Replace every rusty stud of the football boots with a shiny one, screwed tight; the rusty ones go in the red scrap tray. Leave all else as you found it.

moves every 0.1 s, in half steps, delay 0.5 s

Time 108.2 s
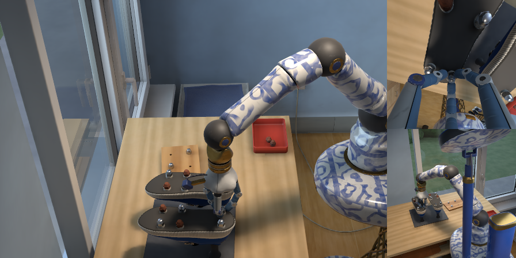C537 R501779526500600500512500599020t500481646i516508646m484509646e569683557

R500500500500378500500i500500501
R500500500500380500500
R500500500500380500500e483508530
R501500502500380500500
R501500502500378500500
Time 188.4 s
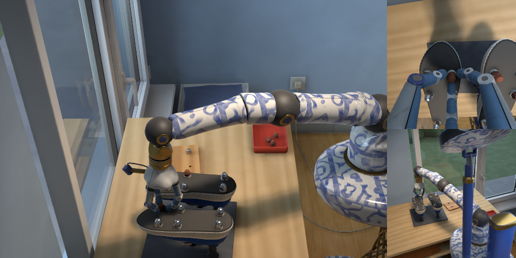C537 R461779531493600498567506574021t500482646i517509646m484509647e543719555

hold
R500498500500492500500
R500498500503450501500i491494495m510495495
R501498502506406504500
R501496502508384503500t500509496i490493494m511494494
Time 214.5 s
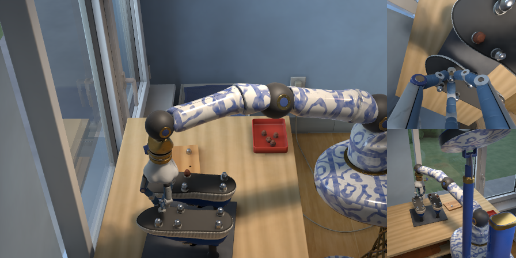C537 R461775531493600498600507494012t500486645i511507645m487507645e540719563

hold
R500504500496546497500
R500504500494592496500
R500504500492612497500
R500504500492614497500
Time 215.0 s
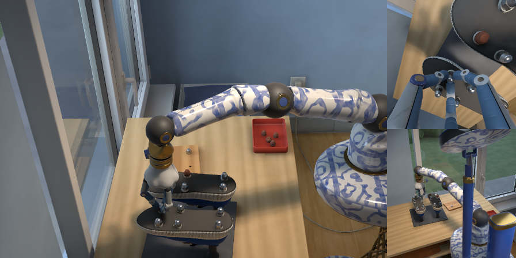C537 R461778531493600498600507494012t500485646i511506645m486506645e540719563

R500504500491616495500
R498504501491616495500
R498504501492614497500
R500504500494614496500
R500504500491616495500
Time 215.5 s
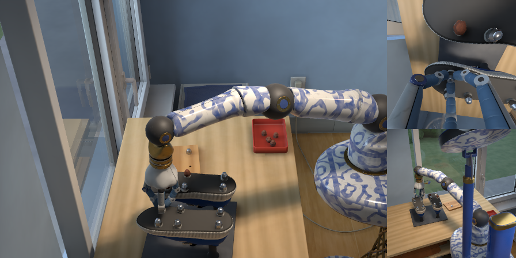C537 R461778531493600498583505445012t500485646i511506645m486506645e540719563

R498504501491616495500
R501504502492616497500
R500506500492616497500
R500504500492616497500
R498504501491614495500
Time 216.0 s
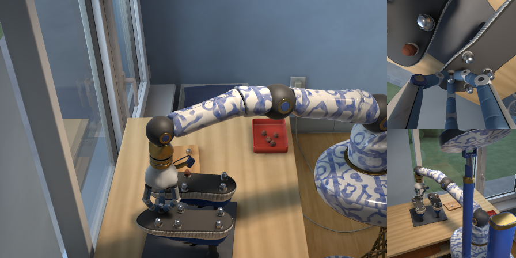C537 R461778531493600498483497402012t500486645i511507645m487507645e541719561

R501504502491614495500
R501504502492614497500
R501504502492616497500i487492493m513489491
R501504502491616495500
R500504500491616495500
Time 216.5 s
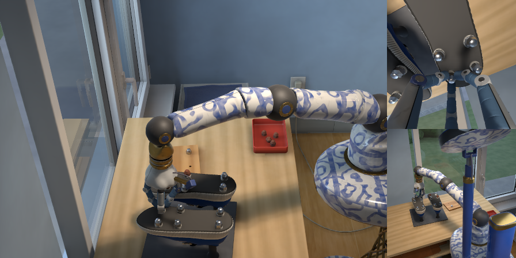C537 R460778531493600498410492458012t500486645i512507645m487508645e541718559

R500504500492614497500t500510495i485493492m511490493
R502502499492614497500
R502500499492614497500
R502500499491616495500
R502498499491616495500
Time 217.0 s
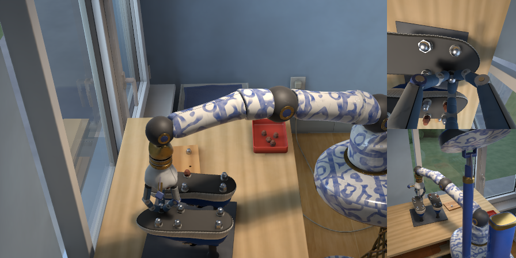C537 R460778531493600497419496558012t500486645i513507646m488508645e542719558

R502498499492616497500
R502496499494606496500
R502496499495568498500
R502496499497526499500i485495493m511490493
hold
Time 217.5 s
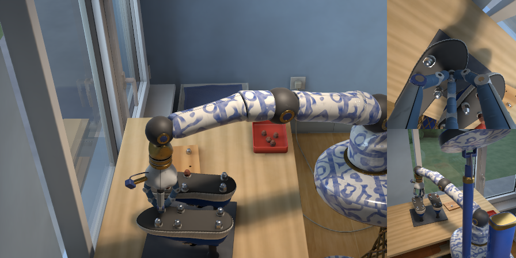C537 R460778531493600497520504598012t500486645i513506646m488507644e542719556

hold
R502498499t500509496i489495495m509493495
R501500497t500503498i497498498m503498498
Rt500499500i501500500m500501500
R502500499500492500500t500499500i501500500m499501500
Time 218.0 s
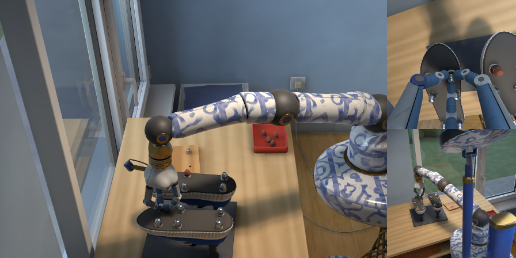C537 R460778531494600497573506568012t500485645i512506646m487506645e542719555

R502500499503452501500t500498500i501501500m499501500
R502500499508408503500t500498500i502501500m498501500
R500500500509386505500t500495500i505503499m496502500
R500500500508382503500t500494500i506503499m496502500
R500500500508382503500t500496501i506503500m496502501
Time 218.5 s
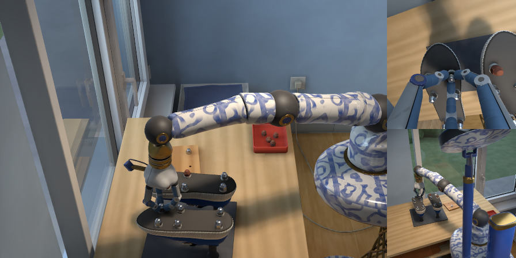C537 R460778531494600497573506568015t500484646i514507646m486507645e542720555

R498498501508380503500i503501501m497502501
R501494502508380503500i500500501
R501492502508382503500
R500494500508382503500
R500498500508382503500
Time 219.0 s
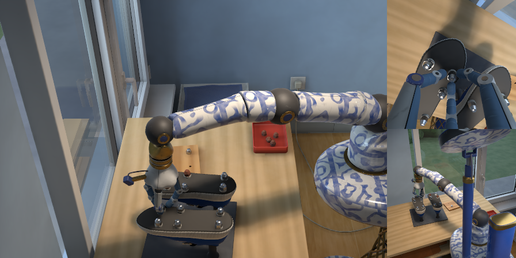C537 R461778531493600498504502600024t500479646i518510646m483509645e542719556

R500500500508382503500
R501500502508382503500
R501500502508380503500
R500500500508380503500
R502500499508382503500
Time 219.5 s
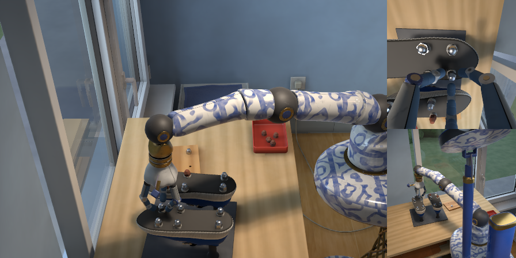C537 R460777531493600498413495549029t500477647i520511647m480511646e542719558

R502500499509382505500
R501498502509382505500
R501498502508382503500
R498502501508382503500
R500504500508382503500
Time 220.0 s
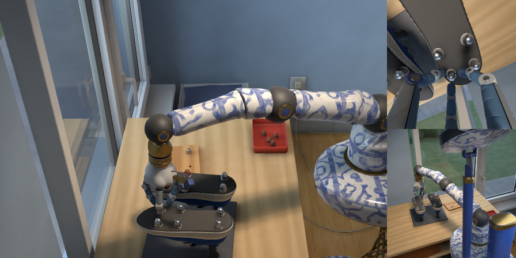C537 R460777531493600497417493444029t500477647i520511647m480511646e541720559

R500506500509382505500
R500508500509382505500t500503500i497498500m502500501
R501506502508382503500t500505500i495497500m504498501
R500504500508390503500t500505500m504498500
R500500500505430502500t500505500i495497500m505497500
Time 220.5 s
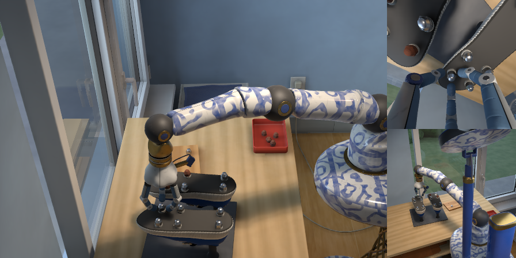C537 R460777531494600497511498401029t500477647i520511647m480511646e541720561

R500500500503474501500t500502499i497498499m503498499
R500500500t500506497i492495496m509495496
Rt500511495i486492492m514492492
R500498500498508501500t500509496i488494494m512493494
R500498500496548500500i489494494
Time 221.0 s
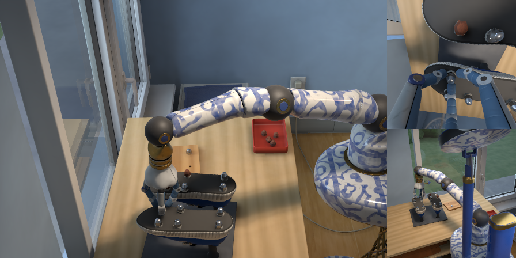C537 R460779531494600498593505463021t500482647i516509647m483510647e540720562

R500498500494592496500
R500498500492616497500t500509496m511492493
R500498500492620497500t500510495i487493492m513491492
R501498502492618497500t500511494i485493491m514490491
R500498500492618497500t500512494i484492490m515490490
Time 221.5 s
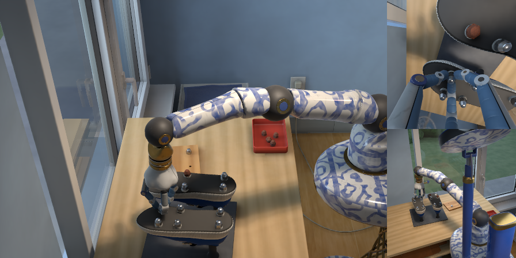C537 R460779531493600498596506472013t500485646i512507646m487508646e540720562

R500498500492620497500
R500498500492618497500m515489490
R501498502492618497500
R501498502490620498500
R500498500490620498500
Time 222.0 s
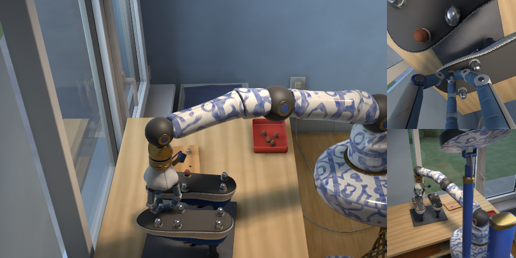C537 R460779531493600498520499402012t500486645i512506646m488508646e541719560

R500498500492620497500
R500498500492618497500
R501498502490616498500
R501498502490618498500
R503498501492618497500
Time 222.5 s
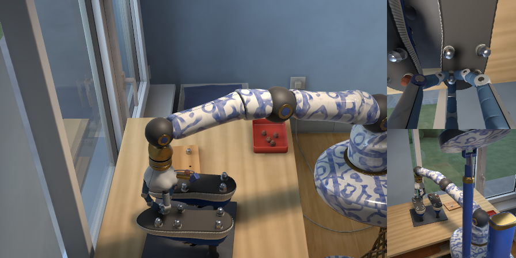C537 R460779531493600498421493439012t500486645i512506646m488508646e541719559

R502498499492618497500t500511495i482493490m513488491
R500498500490620498500
R500498500490618498500
R502500499492618497500t500508496i486494492m510491493
R502500499492618497500t500503499i495498498m504497498
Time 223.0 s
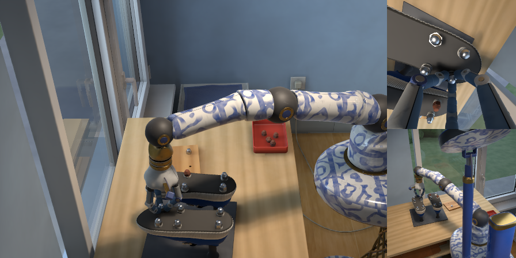C537 R460779531493600498405494532012t500486645i513506646m488508646e542719557

R502500499492618497500t500500499i501500500m500501500
R502500499492618497500t500499500i501501500m499501500
R500500500492602497500t500499499i501502499m498501500
R500496500497520499500t500498500i501502499m497501500
R501492502505434502500t500495500i504504499m495502500
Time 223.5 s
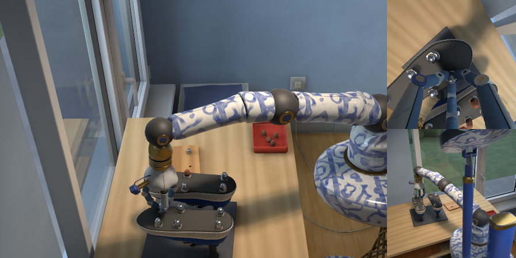C537 R460779531493600498485501599012t500486646i513507646m488508645e542719556

R501490502508388503500t500494501i504504500m495502501
R500490500508380503500m495501501
R500494500508380503500i502501501
R501498502508380503500
R501498502508378503500
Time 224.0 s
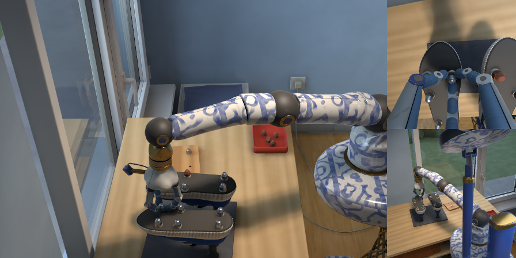C537 R460779531494600497561506579018t500483645i516508646m486510646e542720555

R500498500508380503500
R500500500508378503500
R500500500508380503500
R501500502508380503500
R501500502508378503500
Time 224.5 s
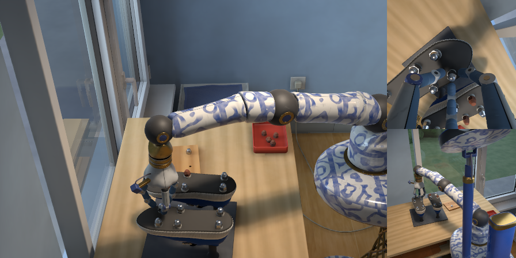C537 R460777531494600498449499586029t500478646i520511647m481511646e542720557

R500498500508378503500
R500498500508380503500
R500500500508380503500
R501498502509380505500
R500498500509380505500
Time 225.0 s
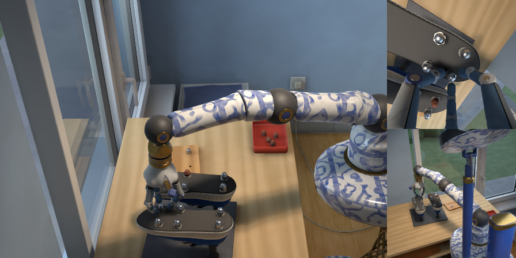C537 R460777531494600498400494504029t500477646i520511647m481511646e541720558

R502500499508380503500
R500502500508380503500
R501502502508380503500
R501504502508378503500
R500510500508380503500t500502500i497499500m502499500
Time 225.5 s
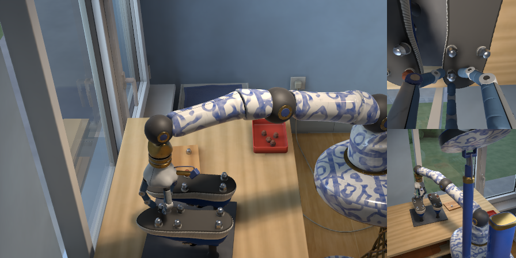C537 R460777531493600498454495411029t500477646i520511647m480511646e541719559

R500508500509382505500t500505500i496498500m504498500
R500502500509388505500i495498500
R500500500505428502500t500505500i496497500m504498500
Rt500504500i496497500m504498500
R500500500500496500500t500502499i497498499m503498499
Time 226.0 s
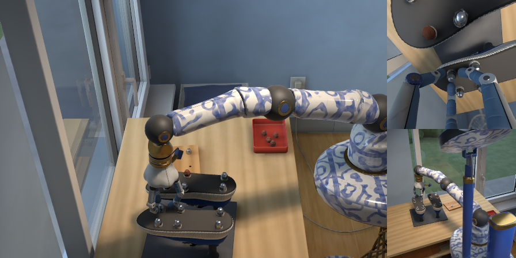C537 R460778531494600497568502427029t500477646i520511647m481511646e540720561

Rt500506496i492496495m508495495
Rt500509495i489494493m511493493
R500498500500508500500i491495495m510494494
R500496500497550499500t500509496i491495495m510494494
R500498500493594499500m510494495
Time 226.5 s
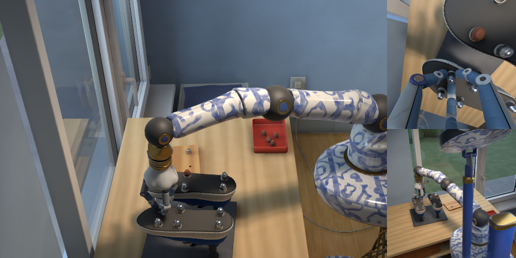C537 R460779531494600498598506483017t500483647i514508647m485509647e540720562

R500498500492616497500t500509496i490494495m511493494
R501496502492620497500t500510496i488493494m513492493
R500498500492622497500t500511495i487492492m515490491
R502498499490622498500t500512494i485491491
R502498499490620498500
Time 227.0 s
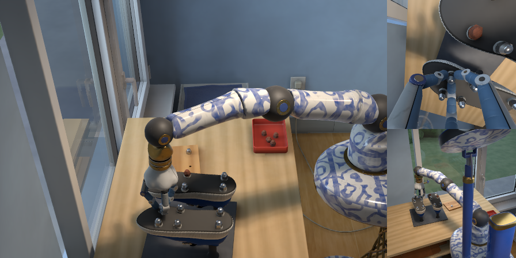C537 R460779531494600498595505469014t500485645i513507645m487508645e540720561

R500498500491620495500
R500498500491620495500
R500498500492620497500
R500498500492622497500
R500498500492620497500
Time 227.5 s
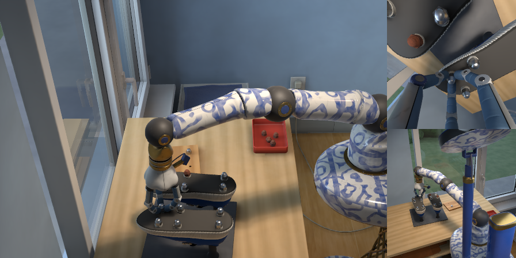C537 R460779531493600498515499401013t500485645i512507645m487508646e541719560

R501498502490620498500t500511495i486491492m516490490
R501498502490622498500
R501498502492620497500
R500498500492620497500
R503498501492622497500
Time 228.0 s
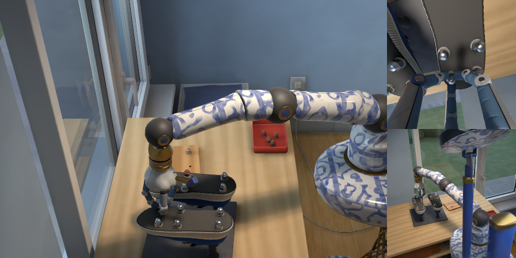C537 R460779531494600498418494443013t500486645i512507645m487508646e541720558

R503498501492622497500
R502500499492620497500i484491490m514490491
R502500499490620498500t500508496i488493493m510492494
R502498499490620498500t500503499i496498498m504497498
R502500499492622497500t500499500i501500500m500501500
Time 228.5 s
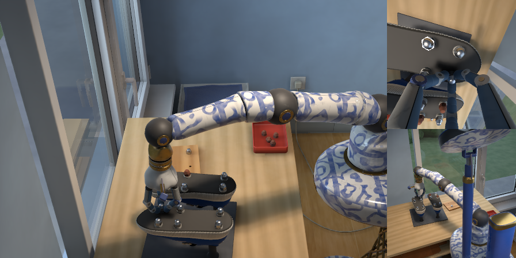C537 R460779531493600498419496558013t500486645i513507646m488508645e542719556

R502500499492622497500i501501500m499501500
R500500500492604497500t500499499i501501500m498501500
R501496502497526499500t500498500i501502500m497501500
R501492502505442502500t500495500i504504500m495502500
R501490502508400503500t500494501i504504500m495502501
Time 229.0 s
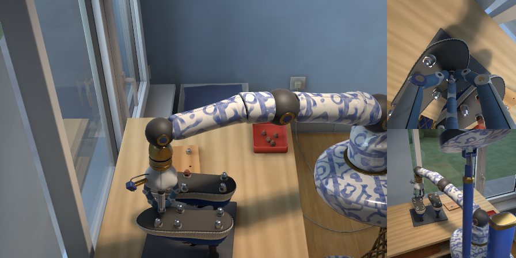C537 R460779531493600498505503600014t500485646i514507646m488508645e543719555

R500492500508390503500i503503500
R500496500507388501500t500498500m497501501
R500496500508390503500
R500498500508390503500
R500500500508392503500
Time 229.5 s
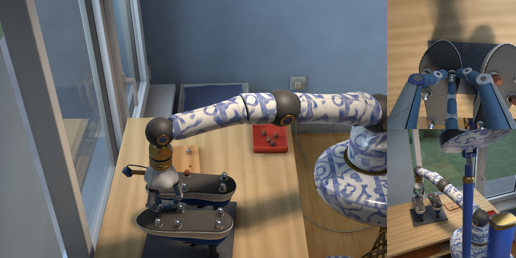C537 R461778531493600498540505592023t500480646i518510647m484510645e543719555

R500500500507390501500
R501500502507390501500
R501500502506390504500
R500498500506392504500
R500500500508392503500
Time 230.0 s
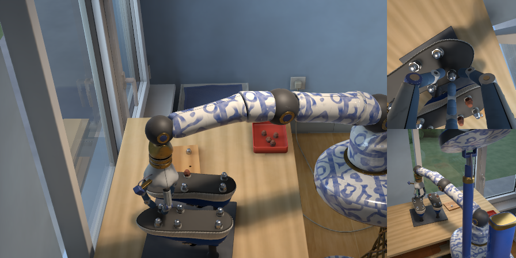C537 R460777531493600498451498587030t500477646i520512647m481512646e542719556

R500504500508390503500
R500506500508390503500
R501508502508390503500t500502500i497498500m502498500
R501508502508390503500t500504500i496497500m504497500
R501504502508398503500i496497500
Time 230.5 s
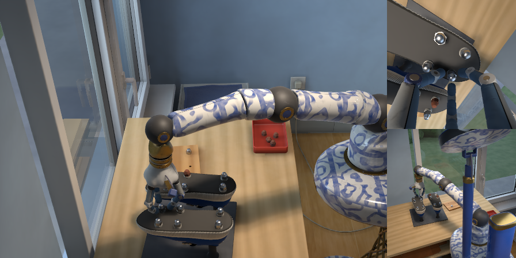C537 R460777531493600497400493504030t500477646i520512647m481512646e542719558

R500500500505436502500t500504501i495497500m504498500
R499500498502476499500t500504501i495498500m504498500
R500500500500496500500t500504500
Rt500503498i495497498m505497498
Rt500507496i490494494m510494494
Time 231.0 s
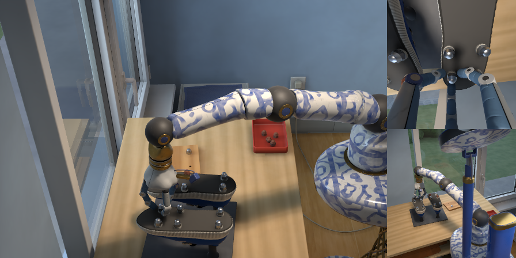C537 R460779531493600498453495412024t500480646i517510647m483510647e541719559

R500500500500508500500t500509495i487492492m514492492
R500498500497544499500
R501498502495584498500t500512494i483491489m518490489
R503498501492604497500t500514493i479490487m520488487
R503498501492608497500t500516491i476489484m522486484
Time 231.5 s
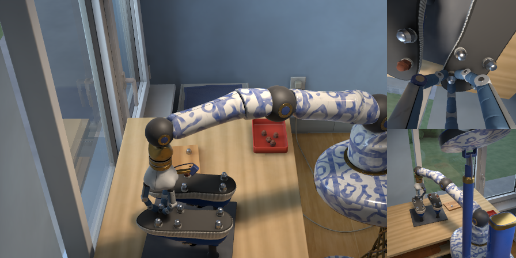C537 R460779531493600498471496404015t500484646i513508647m486508647e541719559

R500498500492608497500t500517490i475487482m524484482
R500498500492608497500
R502498499492608497500
R503498501492608497500t500517490i473487481m524484482
R503498501492610497500t500518489i472487480m524483481
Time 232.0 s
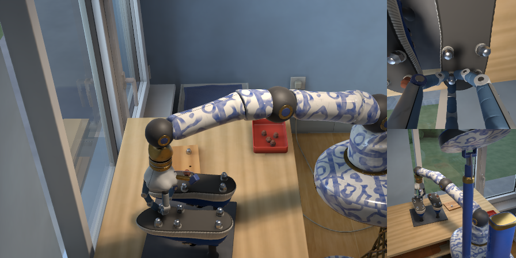C537 R460780531493600498427494432012t500486645i512506646m488508646e541719559

R503498501492608497500
R503498501492608497500i472487479
R503498501492608497500i471487479m522482482
R503498501492608497500
R503498501492608497500m518478483
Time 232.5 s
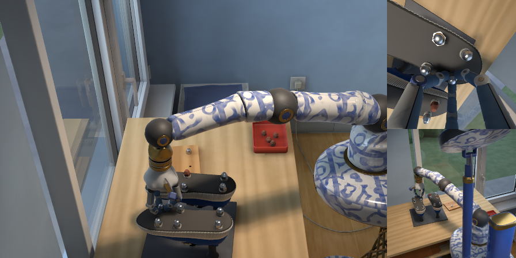C537 R460780531493600498403494525011t500487645i513506646m489508645e542719557

R502498499492608497500
R502498499492604497500i470490479m517477484
R502498499493584499500
R502500499496562500500t501521488i470491479m515476484
R502500499496550500500
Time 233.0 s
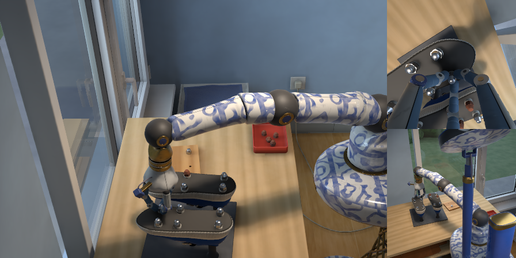C537 R460780531494600498478500598011t500486645i514505646m493511644e542720555

R502500499496548500500t501521488i471493481
R500500500496548500500t501521488i470495481m514475485
R499500498496546497500t501521487m513474484
R499500498496536497500
R499500498497524499500t501522487i470495481m512472484
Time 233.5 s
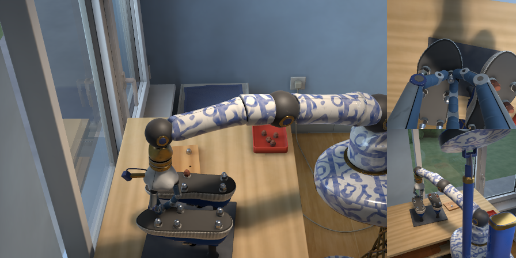C537 R460780531494600498549505587011t500485646i512503645m493510644e543720554

R500500500500496500500
Rt501522487i470497481m511470483
R500500500t501522487i469497481m513474484
Rt501523487
Rt501523487m513475485
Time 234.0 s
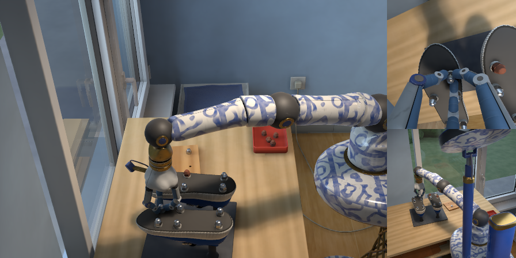C537 R460780531494600498580506559012t500484646i513502645m493511644e542721554

Rt501519490i474496485m512480488
R499500498501492502500t500507497i490498496m505493497
R500500500502482504500t500499500i500501500m500500501
R500500500502484504500t500499500i501501500m499500500
Rt500499500i501501500m499501500
R500488500498510501500t500498499i501501499m498501499
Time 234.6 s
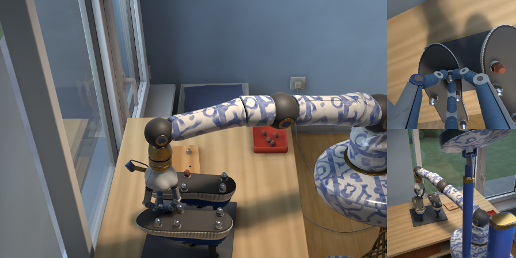C537 R460780531495600498578506563012t500483646i513502645m490506644e542721554

R502472504498522501500t500496500i504503500m495502500
R502456519498526501500t500496500i505506501m493503501
R503450539499524498500t500498500i504506501
R505466566499524494500t500499500m496502501
R507486585502522490500i500503500
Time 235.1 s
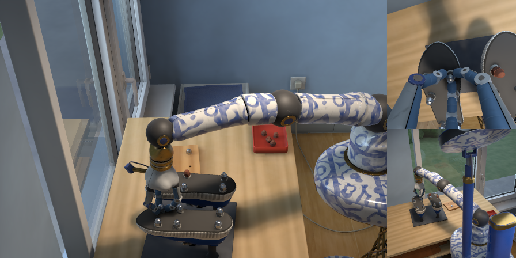C537 R460780531493600498572506569016t500481647i516504646m489508645e543719554

R508500578502522490500
R506504561503522492500
R504506536502514495500m499500500
R501504517501506497500
R500502504500502500500
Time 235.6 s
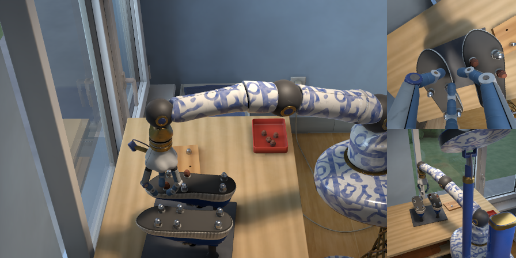C537 R461770542495600498586505551028t500477646i520510646m482511646e544713557

R501500502
hold
hold
hold
R501514502500502500500
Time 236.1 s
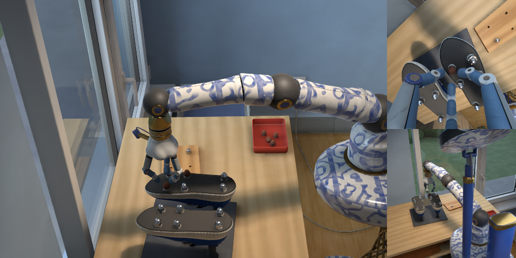C537 R463771553500600500592500540029t500477646i519511646m481511646e544711563

R501528502
R501532502500502500500
R500528500t500502500i498499500m501499500
R502520499t500508500i494496500m506497500
R502514499t500507500i495497500m505497500
R500506500t500506498i492495497m508496497
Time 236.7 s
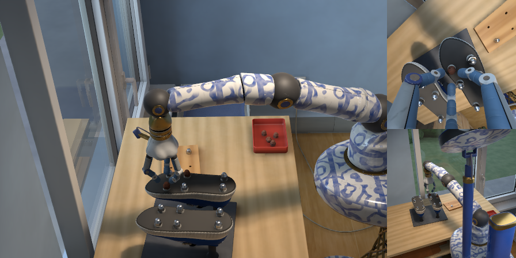C537 R463772553500600500592500539029t500477646i519511646m480511646e544711562

Rt500500501i499499500m501500500
Rt500499500i497498501m502499501
Rt500506497i494496497m506496497
Rt500515492i483490489m517490489
Rt500522487i474486479m526485480
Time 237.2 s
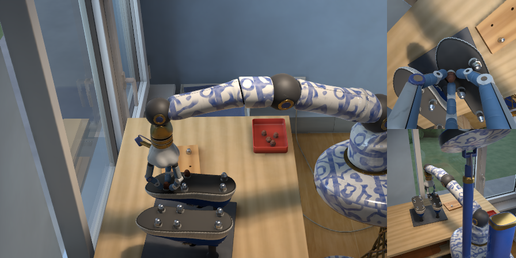C537 R463779553500600500592500538019t500483647i515509646m484509646e544711561

R500500500500492500500i476486481m525486482
R500498500500452500500t500520489
R501498502502410499500i477486482
R500498500502388499500i478485483
R502498499500382500500i480483484m528490482
R503498501500382500500
